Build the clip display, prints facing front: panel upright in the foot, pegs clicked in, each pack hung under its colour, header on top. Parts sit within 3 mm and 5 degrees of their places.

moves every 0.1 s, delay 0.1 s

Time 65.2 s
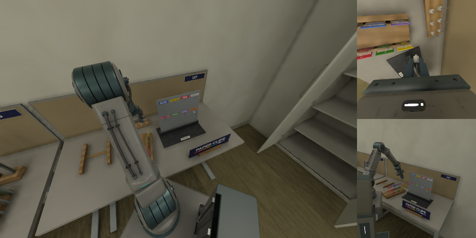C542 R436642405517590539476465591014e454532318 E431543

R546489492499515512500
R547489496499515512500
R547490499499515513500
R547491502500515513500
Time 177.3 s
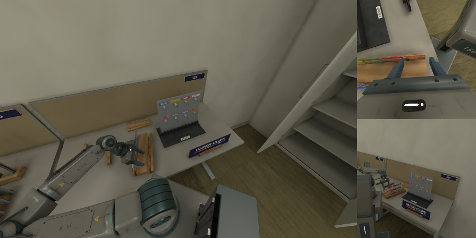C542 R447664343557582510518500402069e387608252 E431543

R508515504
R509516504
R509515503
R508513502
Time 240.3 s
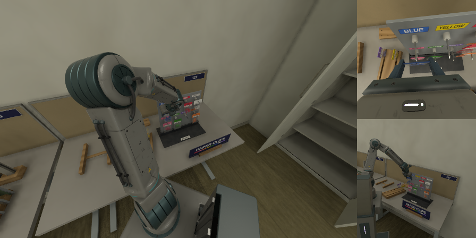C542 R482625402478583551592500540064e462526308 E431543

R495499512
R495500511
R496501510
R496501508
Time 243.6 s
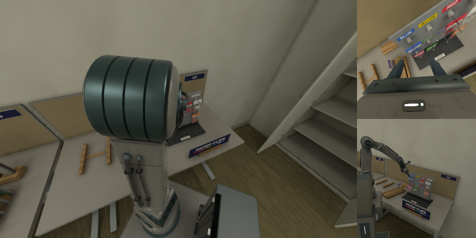C542 R482611394490583555599515495069e485520285 E431543

R492512500496516501500
R490513501496516501500
R488514502497517500500
R486517503497518499500
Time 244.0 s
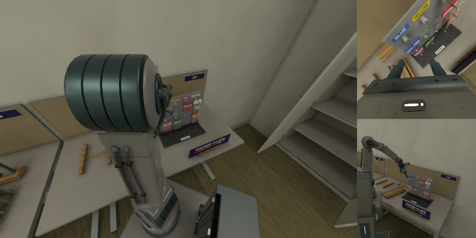C542 R478616394501586551594516471069e479520288 E431543

R483520504496518498500
R480523505496519497500
R477525506496520497500
R474527506497520496500
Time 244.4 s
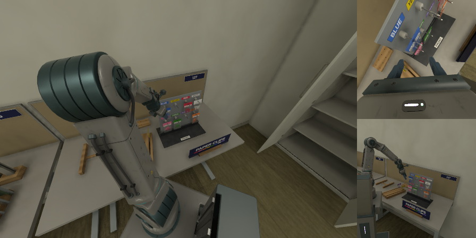C542 R471625396517588544584511446069e463523296 E431543

R472529507498519495500
R470531507499519495500
R469532506499519495500
R467534506500519494500
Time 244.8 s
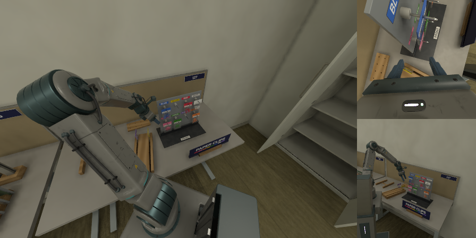C542 R459638399534588533565504424069e437534306 E431543

R466535506500519494500
R465535506501519495500
R468535505502519495500
R472533504502518495500
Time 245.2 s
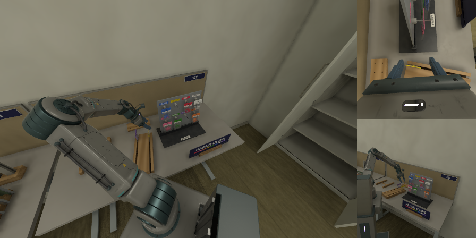C542 R447651402547585523545500411069e414554313 E431543

R477529502502517496500
R487521501502513498500
R496513501501509499500
R500505500
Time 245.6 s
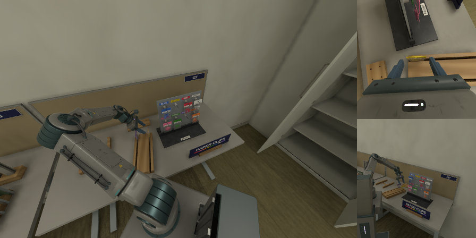C542 R437664403557581512520500402069e403572318 E431543

hold
hold
hold
hold
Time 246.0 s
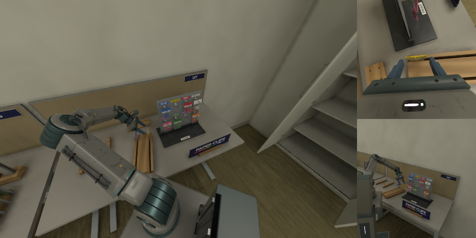C542 R437665403557581511518500402069e403574319 E431543

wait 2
R502505501500500501500
R504511502500500502500
R507515503
R508515503500499501500
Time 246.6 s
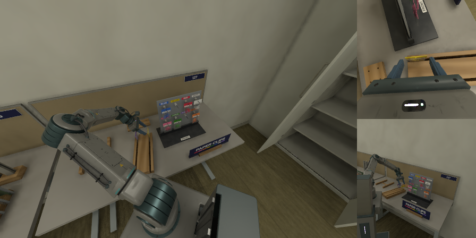C542 R438667403556582511518500402069e403574320 E431543

R509515502
R508513501
R506509501
R504505501
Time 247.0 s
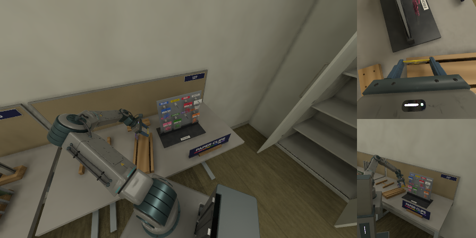C542 R441673404555583511519500402069e403577323 E431543

R502502501
hold
R500500500500500500497
hold
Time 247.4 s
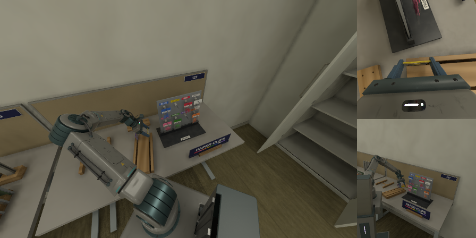C542 R442674404555583511519500402069e403577323 E431543

R500500500500500500497
R500500500
hold
R500500500500500500497
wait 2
R500489500
R500479500
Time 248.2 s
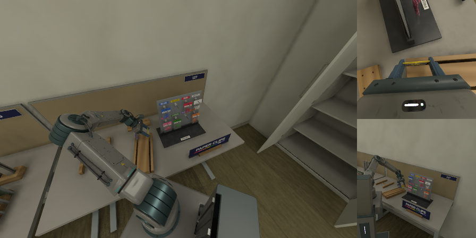C542 R442674404555583511519500402064e403577323 E431543

R501474499500498500500
R503477498500496501500
R510481496499491503500
R518485492498486505500
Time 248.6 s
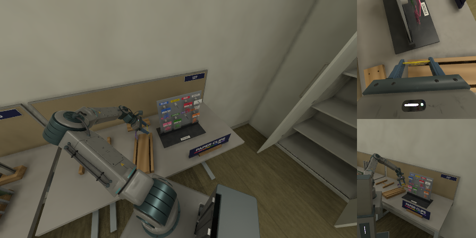C542 R443665404554583513522501402064e405571320 E431543

R525487487498484507500
R529488485498483508500
R532489484498483509500
R532489484497483508500
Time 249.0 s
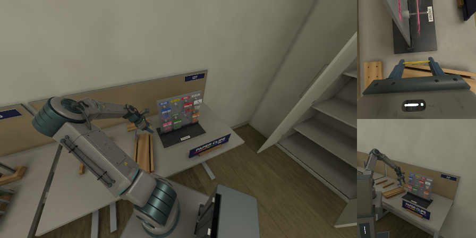C542 R450660400545587521540501408064e416554317 E431543

R532488485497483507500
R531488486498482507500
R530487488499482507500
R530487490499482506500
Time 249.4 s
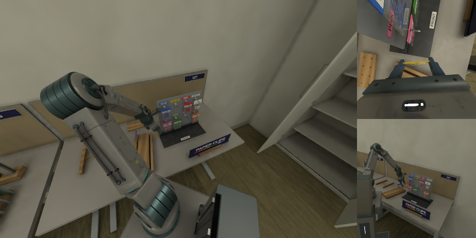C542 R465654393526592528564505424064e438537315 E431543

R527487493499481504500
R525486496499481503500
R522486499500482502500
R521487501501483501500
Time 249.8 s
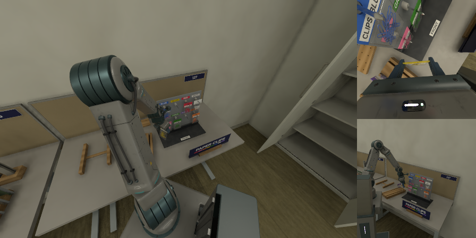C542 R475649389513594532580509441064e461527312 E431543

R518487503502483500500
R516488505503484500500
R515488507503484499500
R514488508504484499500
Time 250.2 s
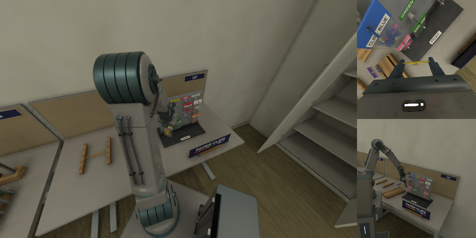C542 R485643390503593537593511466064e474525308 E431543

R513488509504484499500
R513489510504485498500
R512489511505485498500
R512490512505485498500
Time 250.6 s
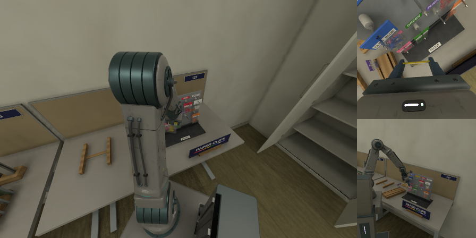C542 R491638394496591542599509488064e481524307 E431543

R513489512506485498500
R513489513506485498500e518501500
R513490513507485498500
R513490514507485498500
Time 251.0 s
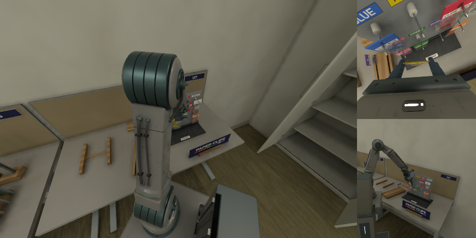C542 R496634399490587547599506510064e488524306 E431543

R512490514507484498500
R510491513507485499500
R507494510505489500500
R504496507503492500500
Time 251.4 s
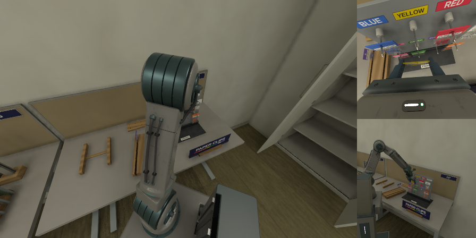C542 R501630404481583552595502532064e495526308 E431543

R500498504
hold
hold
hold
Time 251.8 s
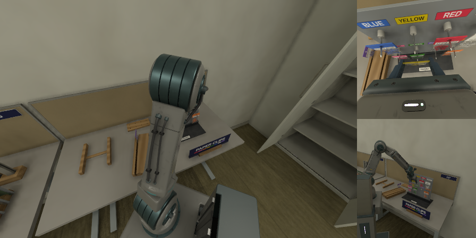C542 R502629406477582553592501539064e497526309 E431543

hold
R499497502
R498494503500500499500
R497491505
R496490507
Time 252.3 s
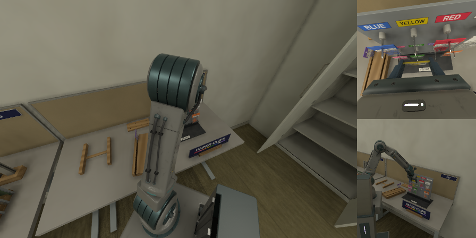C542 R502627407478582553592500539064e496526308 E431543

R497493509
R496496510
R495499510
R495500510
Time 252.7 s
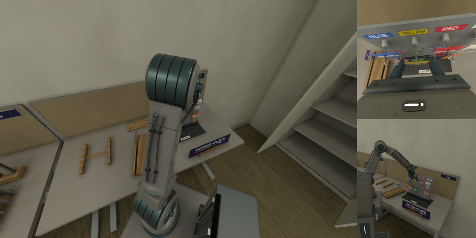C542 R500624411478582553592500539064e495526310 E431543

R495500511
R495500512
R495501510
R497501507
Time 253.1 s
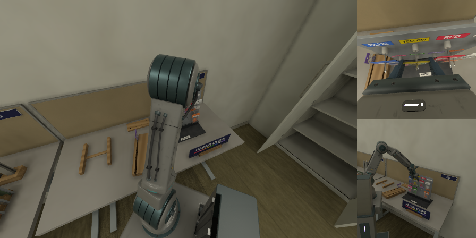C542 R498625415478582553592500539064e495528313 E431543

R499500503
R499500501
hold
hold
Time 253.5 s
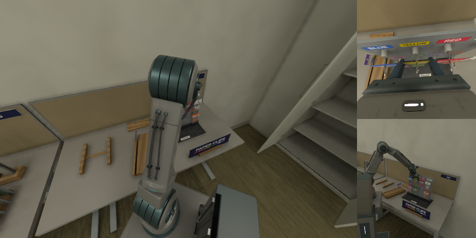C542 R497625417478582553592500539064e495528314 E431543

R500500500
hold
R500500500500500500505
hold
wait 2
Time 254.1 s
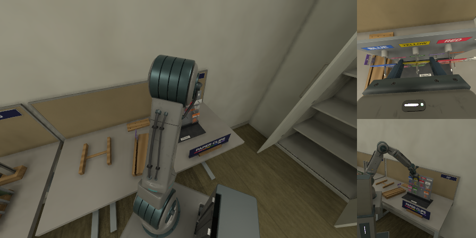C542 R497625417478582553592500539069e495528314 E431543

hold
hold
R503490493
R506480487
